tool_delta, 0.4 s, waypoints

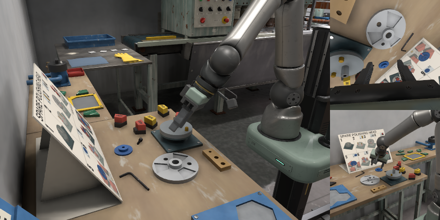R 39 352 674, -54 84 -6, -35 -29 -89, 58. Base. Camera 471, 0 41 91, 100 -1 0

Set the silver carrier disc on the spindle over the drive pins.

R517530509500480462500 B500500500
